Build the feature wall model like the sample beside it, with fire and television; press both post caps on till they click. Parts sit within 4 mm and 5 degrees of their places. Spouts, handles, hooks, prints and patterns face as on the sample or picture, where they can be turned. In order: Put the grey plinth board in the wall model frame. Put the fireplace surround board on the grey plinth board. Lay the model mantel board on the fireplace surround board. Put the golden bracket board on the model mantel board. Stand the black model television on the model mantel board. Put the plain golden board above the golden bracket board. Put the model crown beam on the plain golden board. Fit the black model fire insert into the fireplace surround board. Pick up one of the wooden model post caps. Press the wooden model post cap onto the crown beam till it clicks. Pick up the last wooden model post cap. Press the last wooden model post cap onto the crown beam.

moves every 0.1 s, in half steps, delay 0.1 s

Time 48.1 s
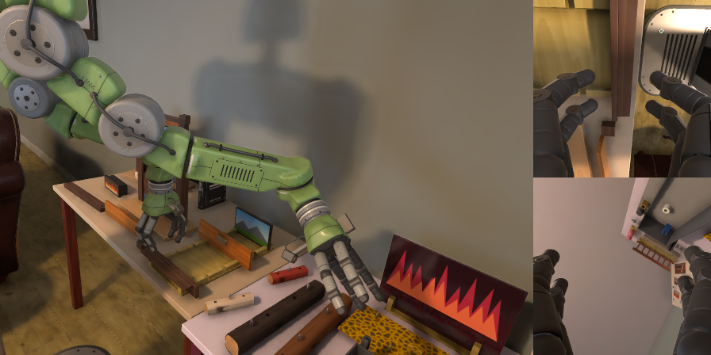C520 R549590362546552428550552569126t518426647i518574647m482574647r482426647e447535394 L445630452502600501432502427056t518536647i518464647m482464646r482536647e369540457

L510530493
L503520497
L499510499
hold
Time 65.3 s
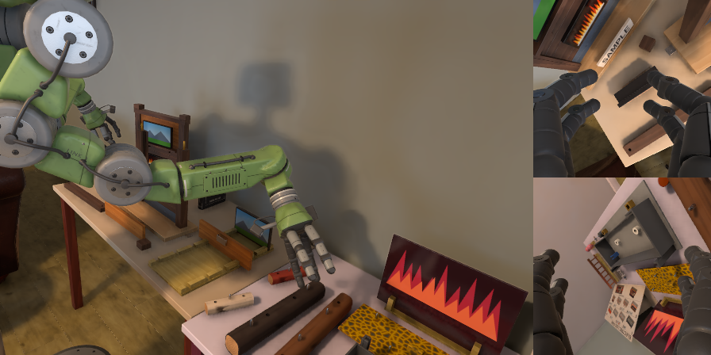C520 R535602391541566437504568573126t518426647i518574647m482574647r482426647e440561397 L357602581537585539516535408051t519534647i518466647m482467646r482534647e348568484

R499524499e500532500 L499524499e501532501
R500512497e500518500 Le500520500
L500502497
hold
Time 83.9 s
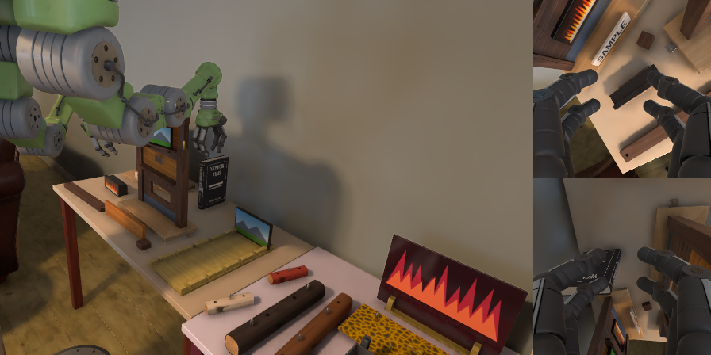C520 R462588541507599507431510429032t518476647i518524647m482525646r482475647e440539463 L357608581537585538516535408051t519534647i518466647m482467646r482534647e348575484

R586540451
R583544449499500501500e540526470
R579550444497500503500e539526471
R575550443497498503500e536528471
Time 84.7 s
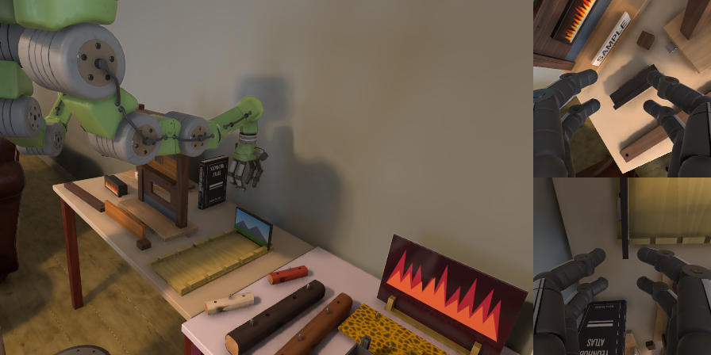C520 R496610519503600504431505428032t518476647i518524647m482525646r482475647e456552449 L357608581537585538516535408051t519534647i518466647m482467646r482534647e348575484

R545552460
R530548474499498501500
R515536486
R504524493
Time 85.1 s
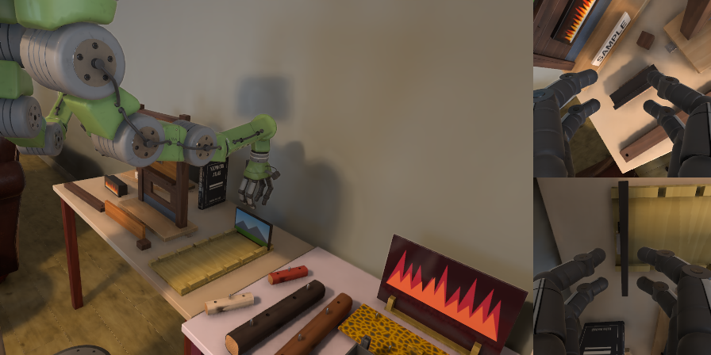C520 R505621512501600502432503427032t518476647i518524647m482525646r482475647e461556445 L357608581537585538516535408051t519534647i518466647m482467646r482534647e348575484

R502512496
hold
hold
hold
R497508497t500503500i500497500m500498500r500503500
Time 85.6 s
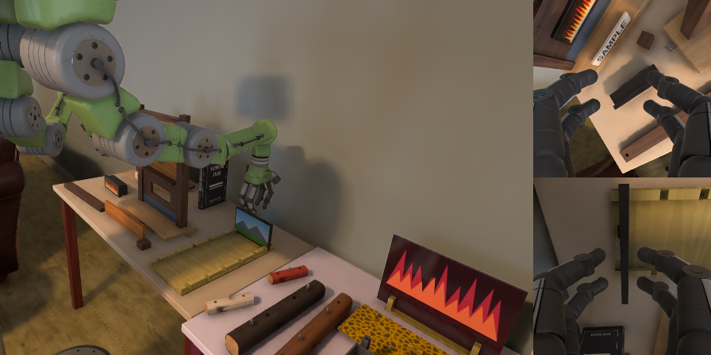C520 R505623511502600502432503427032t518476647i518524647m482525646r482475647e461557445 L357608581537585538516535408051t519534647i518466647m482467646r482534647e348575484

R497518497t500502499i500497499r500503499
R497526497499500499500t500508498i500489497m500490497r500511497
R497530497t500502500i500498500m500497500r500502500
R497532497t500505499i500493498m500493498r500507498
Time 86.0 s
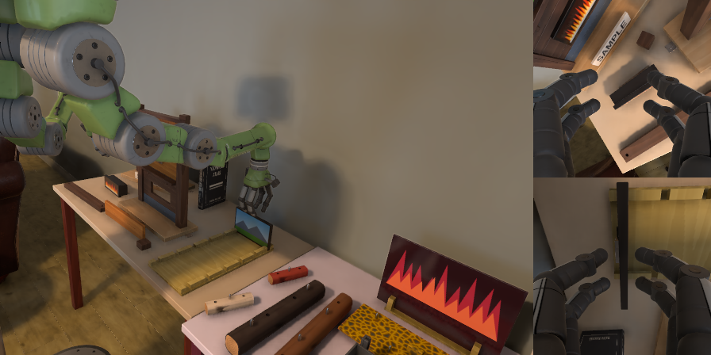C520 R505627511502600502432503427025t518479646i518520646m482521646r482480646e461558445 L357608581537585538516535408051t519534647i518466647m482467646r482534647e348575484

R497528497t500498501i500503501m500502501r500497501
R499522499i500503501m500502501
R500516497
R499508496
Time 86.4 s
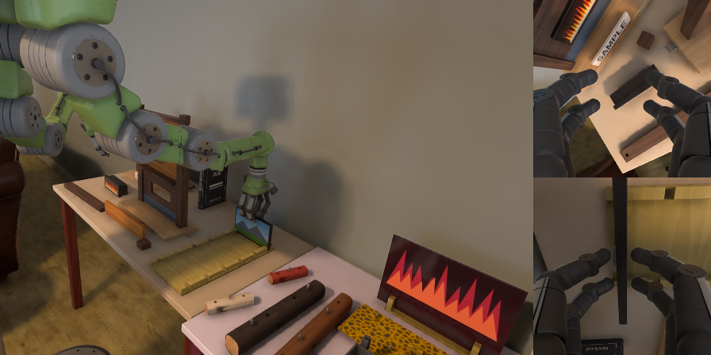C520 R504633511502600501432502427022t518481646i518518646m482519646r482481646e461559446 L357608581537585538516535408051t519534647i518466647m482467646r482534647e348575484

hold
hold
Rt500502500i500498500m500498500r500501500
Rt500504500i500496500m500496500r500503500
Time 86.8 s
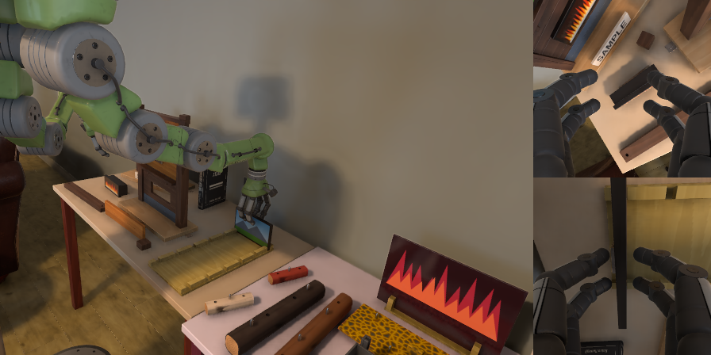C520 R504634511502600502432503427024t518480646i518520646m482520646r482480646e461559446 L357608581537585538516535408051t519534647i518466647m482467646r482534647e348575484

Rt500504500i500496500
Rt500504500i500496500m500496500r500503500
Rt500504500i500496500m500496500r500503500
Rt500504500i500496500m500496500r500503500
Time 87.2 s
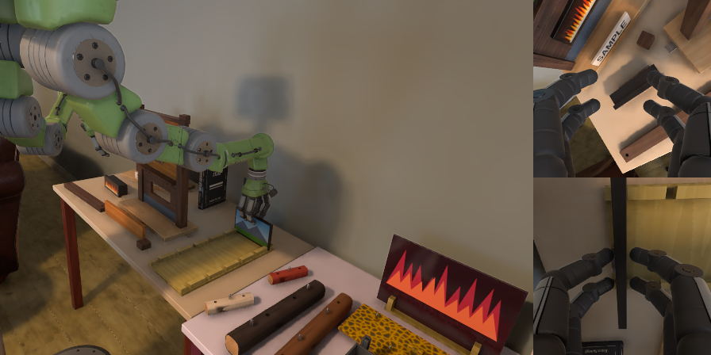C520 R504634511502600502432503427015t518485646i518515646m482516646r482483646e461559446 L357608581537585538516535408051t519534647i518466647m482467646r482534647e348575484

Rt500504500i500496500m500496500r500503500
Rt500504500i500495500m500496500r500503500
Rt500499500i500500501m500496500r500503501
Rt500499500i500501500m500501500r500503501
Rm500501500r500501500
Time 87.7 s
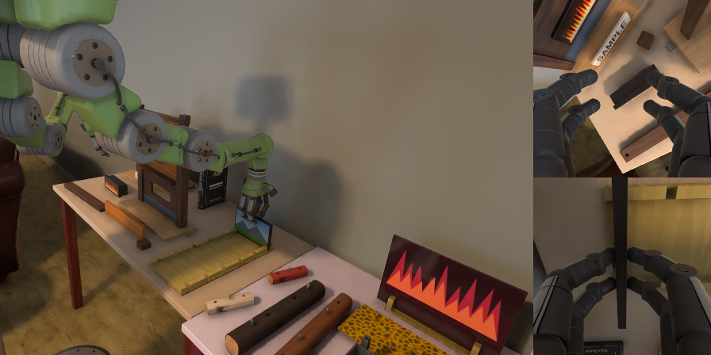C520 R504634511502600502432503427010t518487647i518513647m482512647r482486647e461559446 L357608581537585538516535408051t519534647i518466647m482467646r482534647e348575484

Rt500508497i500489495m500491496r500508496
Rt500515494i500480491m500481492r500517492
Rt500518491i500474487m500475487r500523488
Rt500517492m500476488
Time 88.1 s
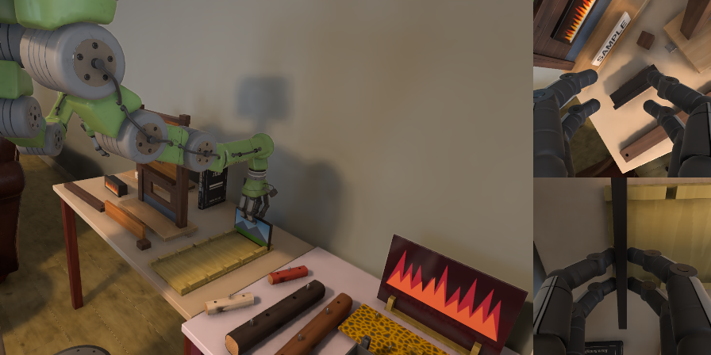C520 R504635511502600502432503427006t518489646i518511646m482510646r482488646e461559446 L357608581537585538516535408051t519534647i518466647m482467646r482534647e348575484

Ri500476488
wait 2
R501488499
R500476497
R500460497
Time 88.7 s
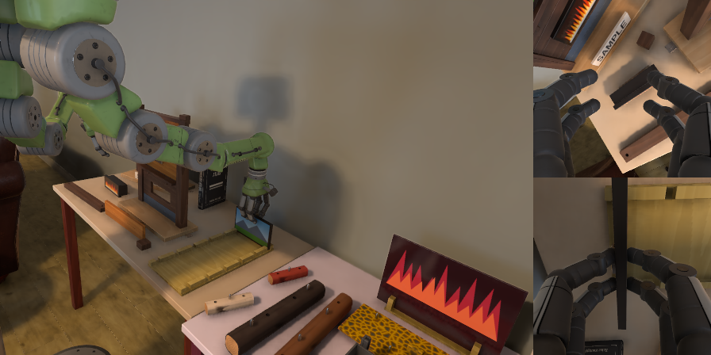C520 R504633511502600502432503427005t518489646i518510646m482510646r482488646e461559446 L357608581537585538516535408051t519534647i518466647m482467646r482534647e348575484

R500452497
R500446497
R499446499
R499456499
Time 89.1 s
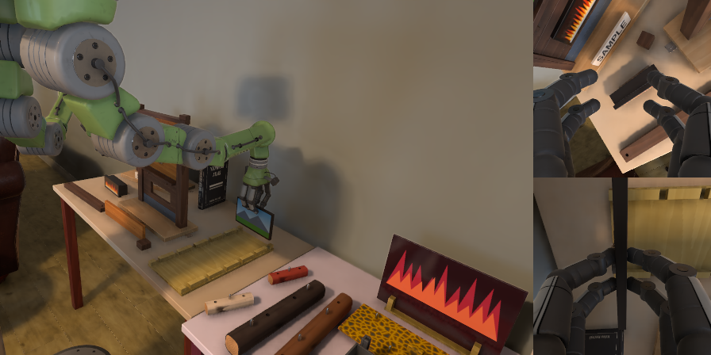C520 R504623511503600502432503427005t518489646i518510646m482510646r482488646e461558445 L357608581537585538516535408051t519534647i518466647m482467646r482534647e348575484

R500470497
R500484497
hold
hold
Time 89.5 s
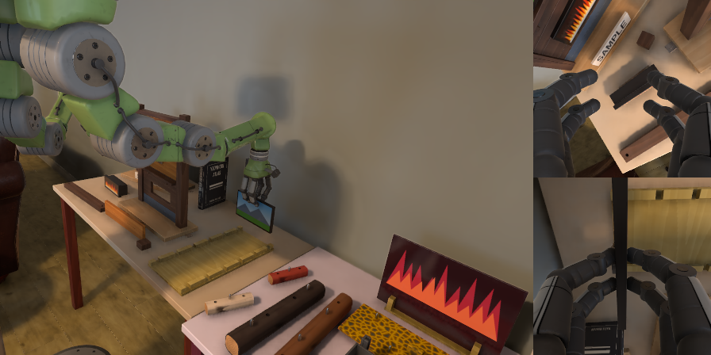C520 R504618511502600502432503427005t518489646i518510646m482510646r482488646e461556445 L357608581537585538516535408051t519534647i518466647m482467646r482534647e348575484

hold
R492490494
R481482488
R460484478501498499500
R437494469
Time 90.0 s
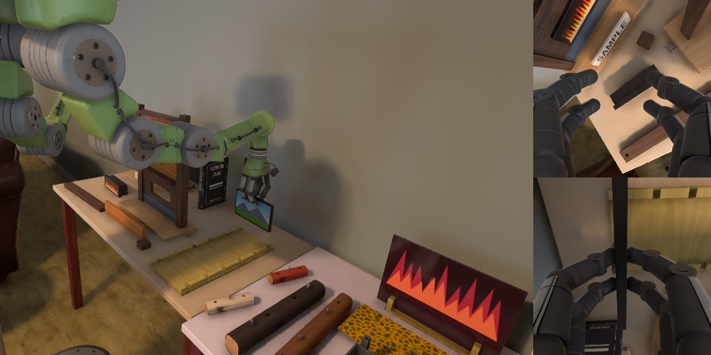C520 R502617510502600502432503427005t518489646i518510646m482510646r482488646e459557444 L357608581537585538516535408051t519534647i518466647m482467646r482534647e348575484

R422502461500496500500
R413504458500496500500
R412506457499496499500
R411508458499496499500
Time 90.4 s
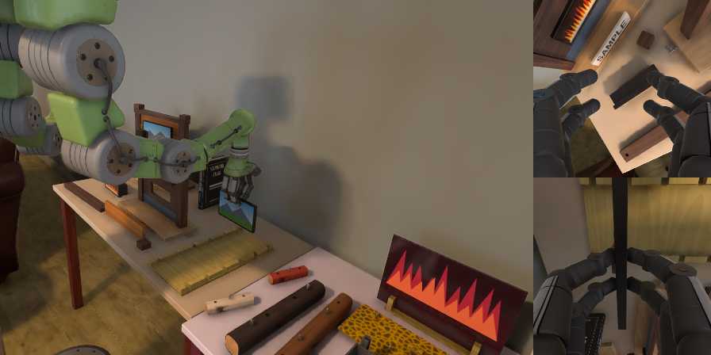C520 R487616504504600503434505425005t518489646i518510646m482510646r482488646e449565434 L357608581537585538516535408051t519534647i518466647m482467646r482534647e348575484

R411506458500496500500
R409506459500496500500
R409504462501496499500
R406502465504496499500
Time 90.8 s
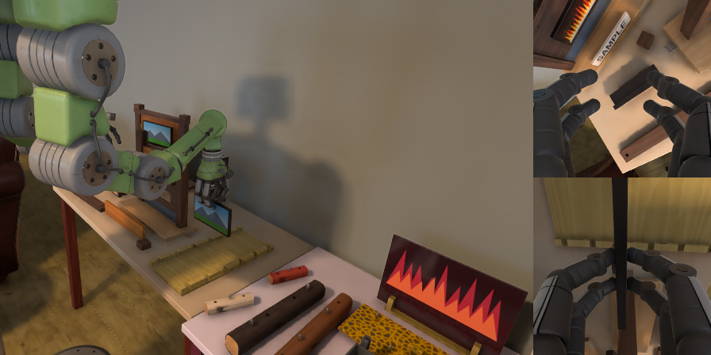C520 R467618495505600503436506423005t518489646i518510646m482510646r482488646e438571422 L357608581537585538516535408051t519534647i518466647m482467646r482534647e348575484

R406496471506496500500
R406492476507496499500
R406484487513496499500
R408476499517496498500e478508465
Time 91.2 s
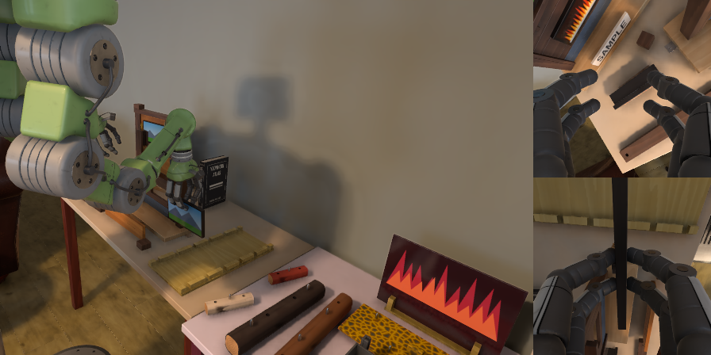C520 R447617490507599508439511422005t518489646i518510646m482510646r482488646e429575411 L357608581537585538516535408051t519534647i518466647m482467646r482534647e348575484

R416466519523496495500e482504481
R425456535527498496500e485502495
R432450545521500499500
R439446552514500500500
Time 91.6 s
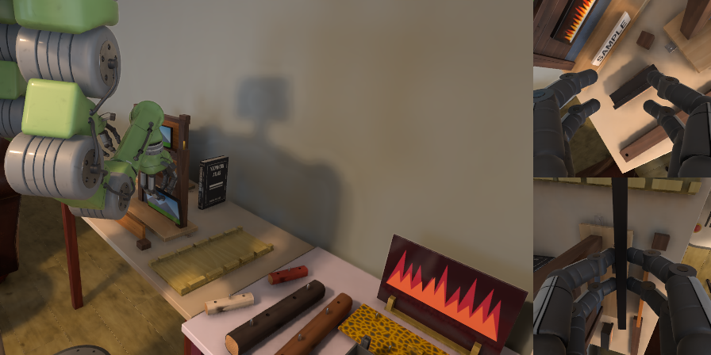C520 R429611494510597524441525423005t518489646i518510646m482510646r482488646e425577407 L357608581537585538516535408051t519534647i518466647m482467646r482534647e348575484

R443444556506502503500
R447444558498504504500
R450442561488506508500
R453442564480506508500
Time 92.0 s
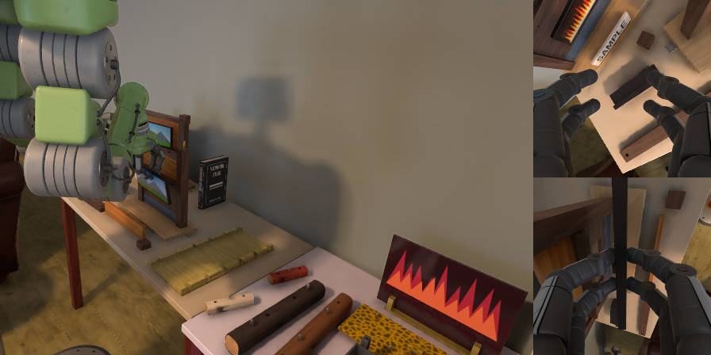C520 R417599507510595528440528425005t518489646i518510646m482510646r482488646e421571420 L357608581537585538516535408051t519534647i518466647m482467646r482534647e348575484

R454440565476506509500
R457444565473508509500
R474454563477506508500
R491468558484504507500
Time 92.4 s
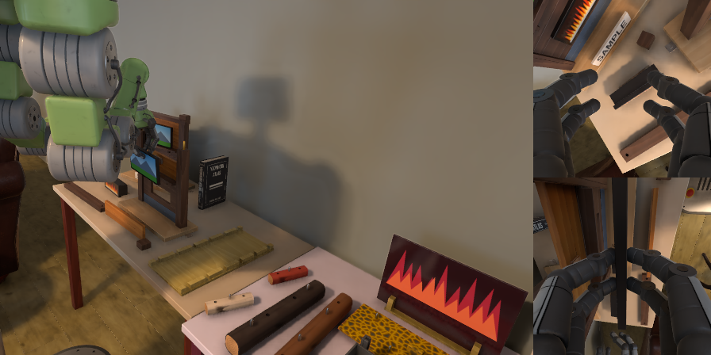C520 R406587523504600507434508426005t518489646i518510646m482510646r482488646e416548449 L357608581537585539516535408051t519534647i518466647m482467646r482534647e348575484

R511486550491504505500
R526496542497502503500
R527504529
R521506519501500501500
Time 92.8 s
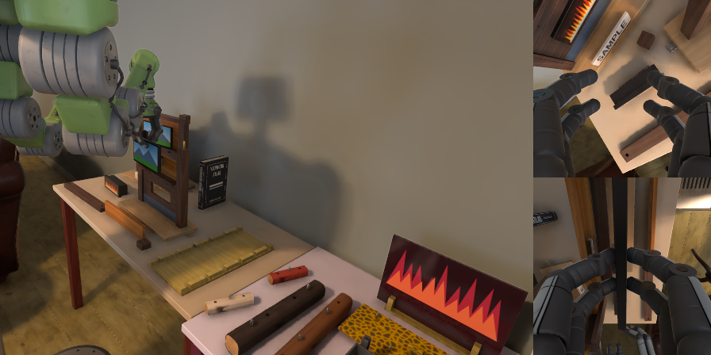C520 R408584532502600500432501427005t518489646i518510646m482510646r482488646e417541458 L357608581537585538516535408051t519534647i518466647m482467646r482534647e348575484

hold
R503500500
hold
hold
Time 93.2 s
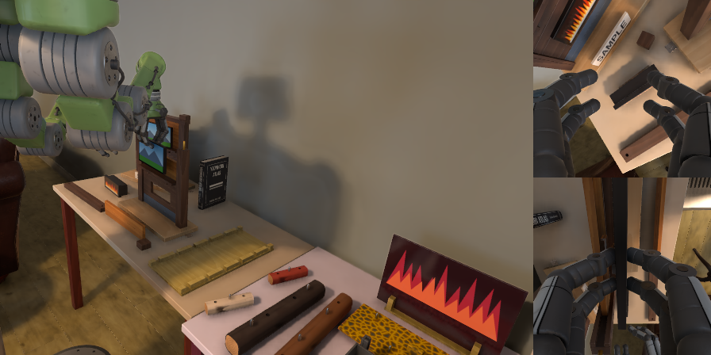C520 R411585535501600500432501427005t518489646i518510646m482510646r482488646e418540460 L357608581537585538516535408051t519534647i518466647m482467646r482534647e348575484

R507496502
R511496506500498500500
R511498509
R510502507
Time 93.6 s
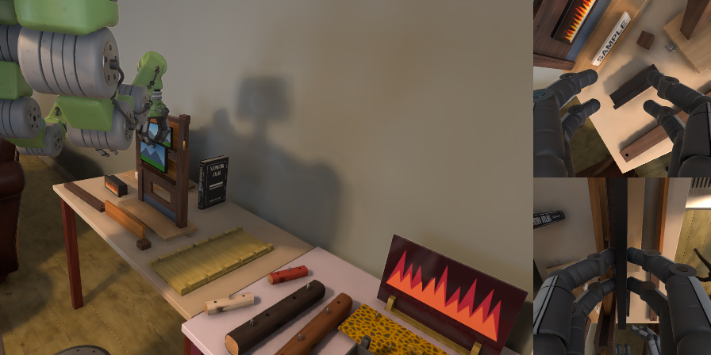C520 R412585536501600501433501426005t518489646i518510646m482510646r482488646e419540461 L357608581537585538516535408051t519534647i518466647m482467646r482534647e348575484

R507506504500500500500
R503514500
R500516497
R499516496
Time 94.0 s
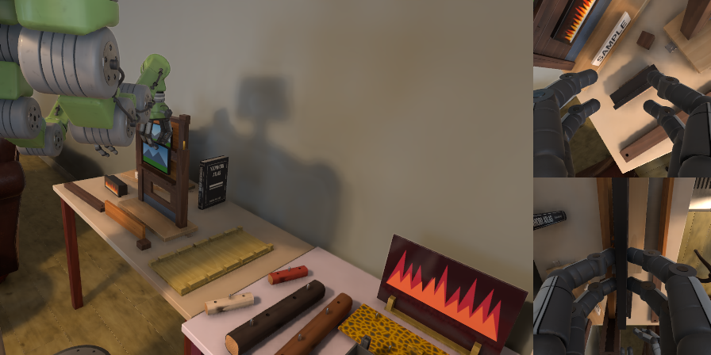C520 R413587538501600500433500426005t518489646i518510646m482510646r482488646e419540462 L357608581537585538516535408051t519534647i518466647m482467646r482534647e348575484

R500514494
R500512497
R500506497
hold
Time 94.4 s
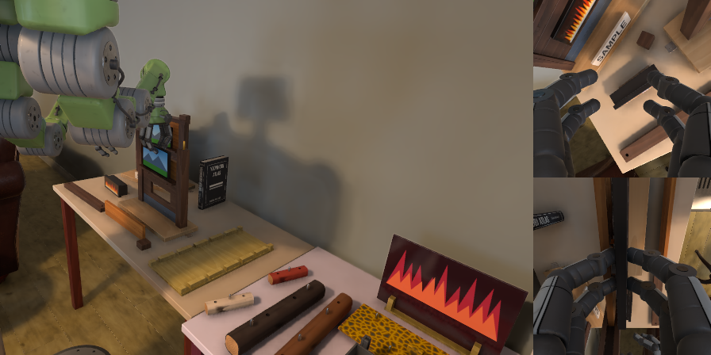C520 R413591538501600500433501426005t518489646i518510646m482510646r482488646e419542462 L357608581537585538516535408051t519534647i518466647m482467646r482534647e348575484

hold
hold
Rt500512495i500484493m500485493r500514494
Rt500503499i500496499m500496499r500504499
Rt500499500i500501500m500501500r500499500
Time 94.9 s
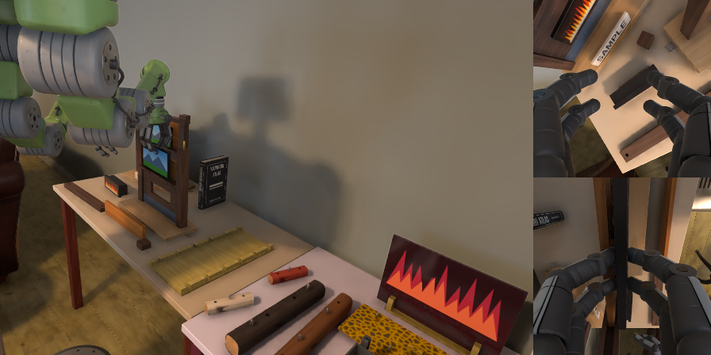C520 R413591538501600500433501426006t518489646i518511646m482510646r482488646e419542462 L357608581537585538516535408051t519534647i518466647m482467646r482534647e348575484

Rt500498500i500501500m500501500r500499500
Rt500498500i500501500m500501500r500498500
Rt500498500i500502500m500502500r500498500
Rt500498500r500498500
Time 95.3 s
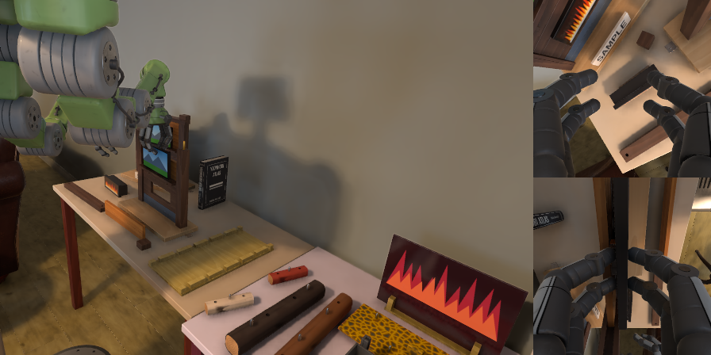C520 R413591538501600500433501426011t518487646i518513647m482513647r482486646e419542462 L357608581537585538516535408051t519534647i518466647m482467646r482534647e348575484

hold
Rr500501500
Rr500501500
R500494497t500497500i500503500m500504500r500498500
R500484497t500495500i500505500m500505500r500495500
R502468496i500505500m500505500
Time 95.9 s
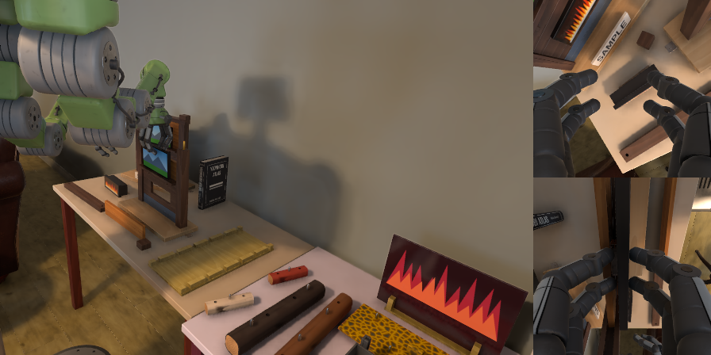C520 R413591538501600500433501426015t518484646i518515647m482515647r482485646e419542462 L357608581537585538516535408051t519534647i518466647m482467646r482534647e348575484

R506448495r500496501
R513432490503498497500m500502500
R532422484509496492500
R547420474512494486500
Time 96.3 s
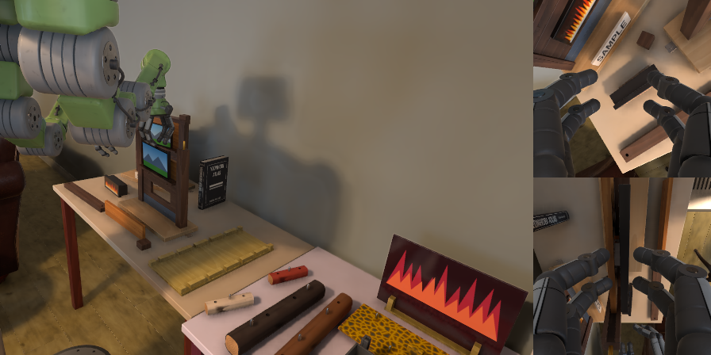C520 R414581537502600501433502426024t518480646i518520647m482520647r482480647e420537462 L357608581537585538516535408051t519534647i518466647m482467646r482534647e348575484

R555420470512492483500
R562422469513494482500
R567430466512498478500
R573444464511500473500
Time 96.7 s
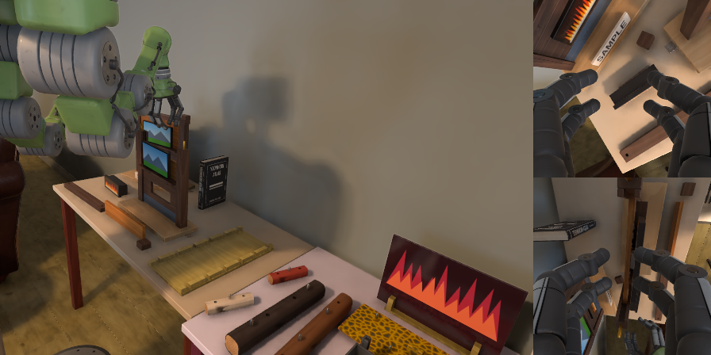C520 R426564532512599511438517423024t518480646i518520647m482520647r482480647e422532454 L357607581537585538516535408051t519534647i518466647m482467646r482534647e348575484

R575464462509504469500
R573482461509510466500
R570496461508512465500
R567508464507514466500
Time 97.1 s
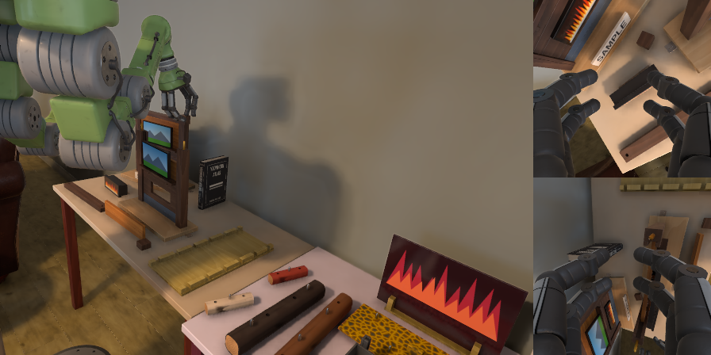C520 R442555525533593518441535427024t518480646i518520647m482520647r482480647e424534445 L357608581537585538516535408051t519534647i518466647m482467646r482534647e348575484

R560516468507514469500e501534469
R553520472506514472500
R543518476505510476500
R533514480505508482500
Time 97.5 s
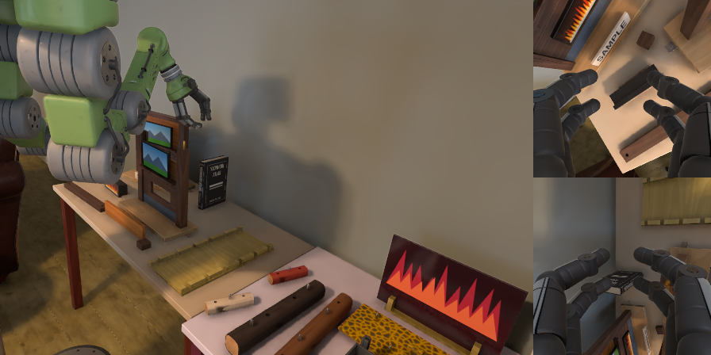C520 R455558518554582518444552435024t518480646i518520647m482520647r482480647e424541438 L357608581537585538516535408051t519534647i518466647m482467646r482534647e348575484

R523510484502506487500
R514506489502504493500
R506502495502502496500
hold
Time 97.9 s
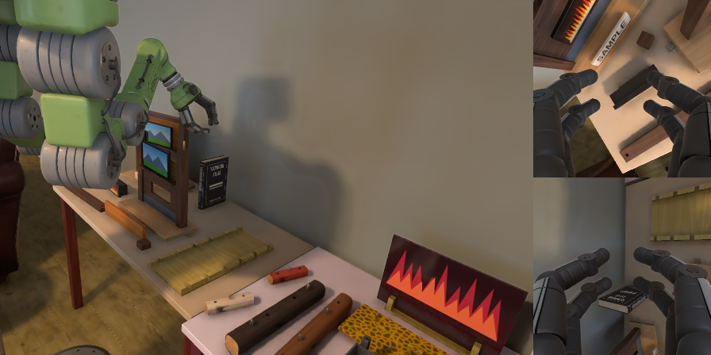C520 R461560515563576518447558439024t518480646i518520647m482520647r482480647e424546435 L357608581537585538516535408051t519534647i518466647m482467646r482534647e348575484

R500498497
hold
B499501500
B493506500
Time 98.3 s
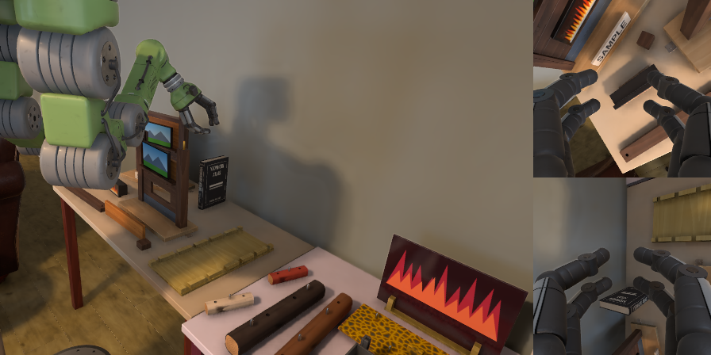C520 R461560515563575517447559439024t518480646i518520647m482520647r482480647e424546434 L357608581537585538516535408051t519534647i518466647m482467646r482534647e348575484

B484514500
B474523500
B466531500
B458537500
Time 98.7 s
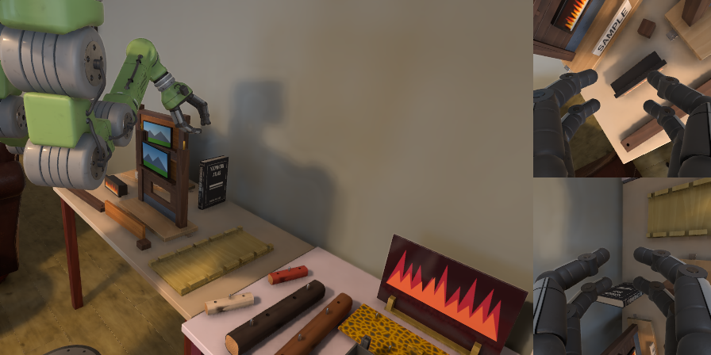C520 R449560514563576518447559439024t518480646i518520647m482520647r482480647e410546433 L344607579536585539516535408051t519534647i518466647m482467646r482534647e335575482

B454540500
B453541501
L503498500 B454541501
B457538500
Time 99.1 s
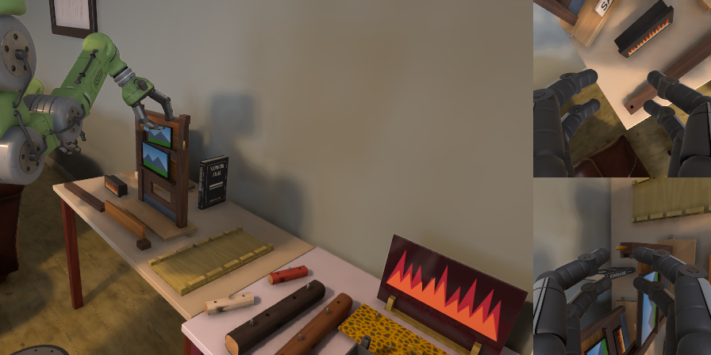C520 R424560512564575518447559439024t518480646i518520647m482520647r482480647e390546431 L319608577537585539516535408051t519534647i518466647m482467646r482534647e315575481

B462534500
B469527500
B477520500
B487511500
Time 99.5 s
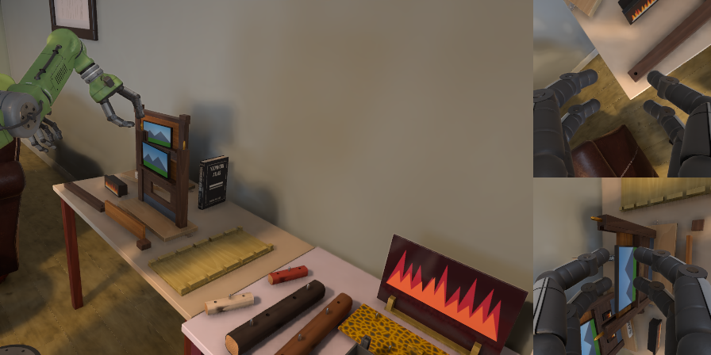C520 R403560510564575518447559439024t518480646i518520647m482520647r482480647e369546429 L299608576537585538516535408051t519534647i518466647m482467646r482534647e293575479

hold
hold
hold
hold
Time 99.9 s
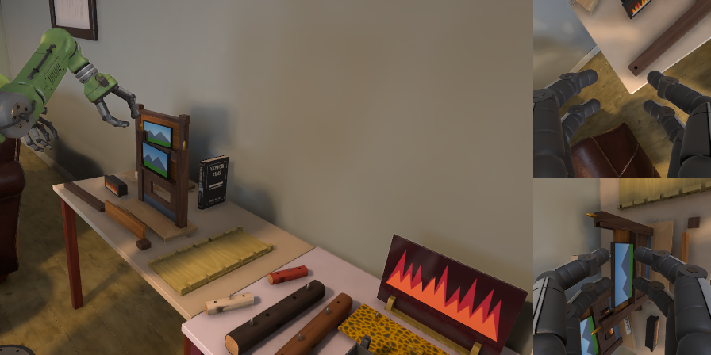C520 R402560509563575518447559439024t518480646i518520647m482520647r482480647e364546429 L297607575537585539516535408051t519534647i518466647m482467646r482534647e288575478

hold
hold
hold
hold
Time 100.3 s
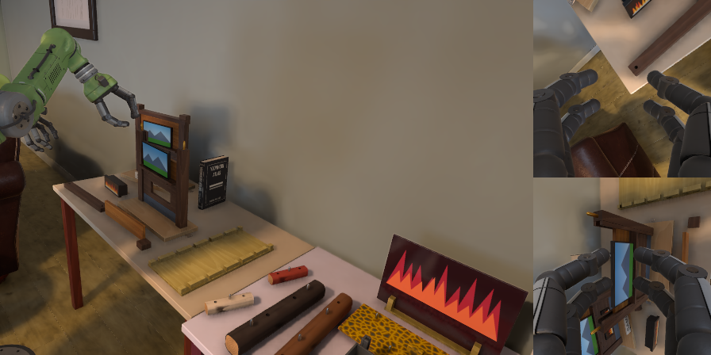C520 R401560510563575518447559439024t518480646i518520647m482520647r482480647e364546429 L296608575537585539516535408051t519534647i518466647m482467646r482534647e288575478

hold
hold
R509498492500498500500 L510500490500502503500t500495500i500505500m500505500r500495500
R522498485503496500500e510518490 L525504482500506506500e504500496
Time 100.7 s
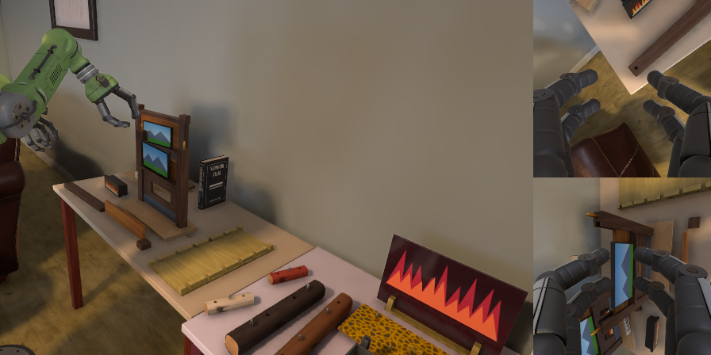C520 R402560509563575518447559438024t518480646i518520647m482520647r482480647e364546428 L298608575536585538515535408049t519533647i518467647m482468646r482533647e289575478

R540500476504494499500e507514493 L546508470498510510500t500494500i500505500r500495500e516506479
R557500468504490499500 L566510459498512513500t500494500i500506500m500505500r500495500
R575500460506488500500 L582512450497516514500t500499500i500502500m500501500r500498500
R586500454507486499500 L592516443494520517500t500494498i500509498m500509498r500491498
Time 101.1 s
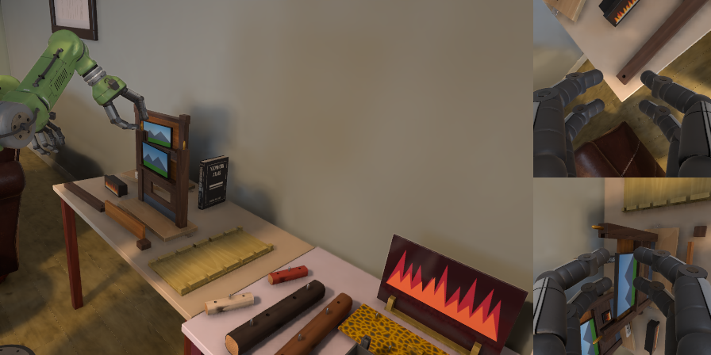C520 R411560505562575523451561437024t518480646i518520647m482520647r482480647e367550424 L308610568532588535506535406036t519526647i518473647m482473646r482527647e292576473

R590500453506486497500 L595518443494520517500t500499500i500502500m500502500r500498500
R589500454506486497500 L595518443494520517500t500495499i500507499m500506499r500494499
R589500454507486496500 L595518443494520517500t500501501i500498501m500499501r500502501
R589502454507486496500 L595518443493522515500
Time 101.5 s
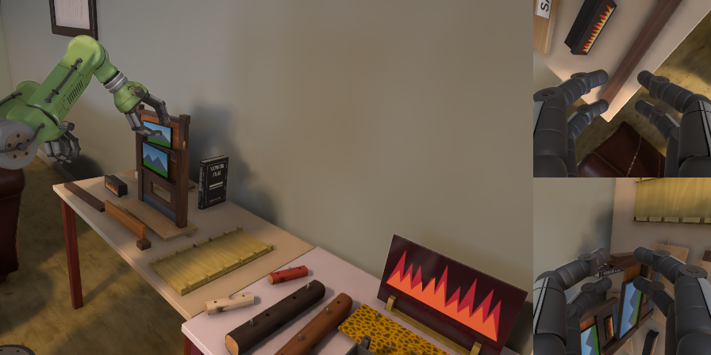C520 R431560495560573533459564435024t518480646i518520647m482520647r482480647e374557414 L328614556525593527487530406028t519522646i518478646m482478646r482522646e296577467

R583500454507486496500 L595518443493522515500
R576500458506488497500 L595520443493522515500t500501500r500501500
R565500466506490497500 L596518445493522513500
R552500473506492497500 L595518446491522511500
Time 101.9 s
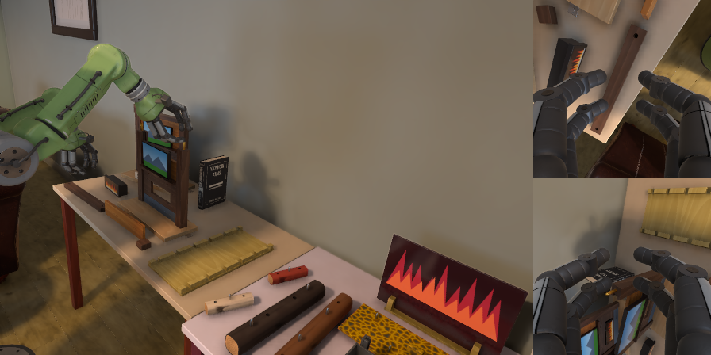C520 R448561486558570543466568435024t518480646i518520647m482520647r482480647e378562407 L348619543517597519469523408032t519524647i518476647m482476646r482524647e301576466

R534500481503496497500 L593518445490522512500
R520498486501498499500 L592518443490522512500
R509500492 L595518443490522512500
R502500496 L595518443491522511500
